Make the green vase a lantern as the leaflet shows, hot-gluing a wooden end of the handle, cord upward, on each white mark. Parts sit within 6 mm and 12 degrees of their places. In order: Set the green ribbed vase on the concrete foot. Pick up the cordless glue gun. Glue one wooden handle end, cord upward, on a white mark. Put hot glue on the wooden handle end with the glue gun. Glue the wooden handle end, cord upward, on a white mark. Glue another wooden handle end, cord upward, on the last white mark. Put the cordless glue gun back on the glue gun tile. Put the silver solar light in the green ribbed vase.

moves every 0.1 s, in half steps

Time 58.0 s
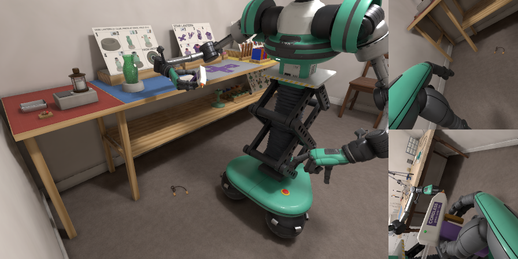C530 R497565487600504491490544411048t515515625i524578626m506579626r490541562l478540556e516549566 L596623392482598508589520459096t515512623i524396625m506394625r490460566l479461560e679568436

Rr500500497l501501498
Rm500495499l501501498
Ri499495499r500501497l500501498
hold
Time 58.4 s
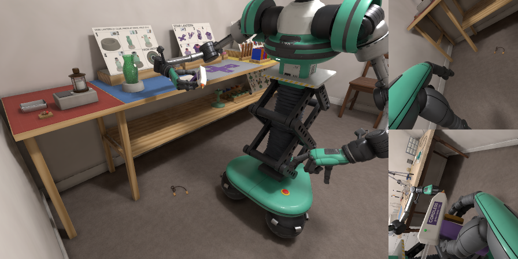C530 R497565487600504491490544411046t516517625i524578626m506578625r490542558l478541553e516549566 L596623392482598508589520459096t515512623i524396625m506394625r490460566l479461560e679568436

R499504499
R498516496500504503500
R497532489503506506500e508514494
R494550483506510508500e511522488
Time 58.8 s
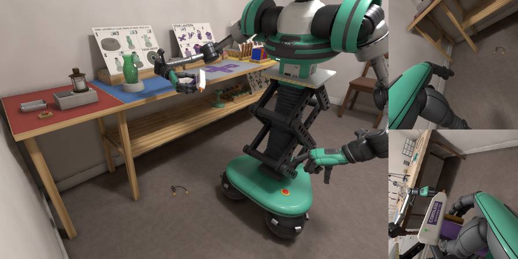C530 R497570485599507488487545412046t516517625i523578625m506578625r490542558l478541553e517550566 L596623392482598508589520459096t515512623i524396625m506394625r490460566l479461560e679568436

R491568480507514513500e517528485
R488584481512516517500e521532484
R485598481513518521500e525536479
R483612484516520524500e528538479
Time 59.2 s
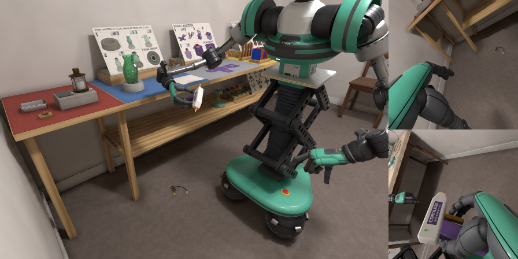C530 R493589480595520478471549418046t516517625i523578625m506578625r490542558l478541553e521557562 L596623392482598508589520459096t515512623i524396625m506394625r490460566l479461560e679568436

R480622489522520526500t500509499l501500499e530538479
R481630496526520530500e533538479
R482632505529518533500e536536482
R482632516534516534500e539534482
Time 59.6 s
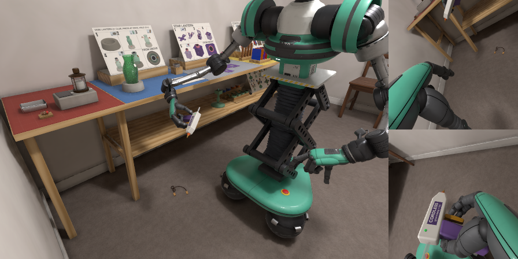C530 R489617480585544472450555433046t515517625i523578625m506578625r490542558l479541552e527564557 L596623392482598508589520459096t515512623i524396625m506394625r490460566l479461560e679568436

R485632525537514537500e541534483
R488628533539512537500e543532483
R494622541539508537500e545530484
R500614550539504537500e548530484
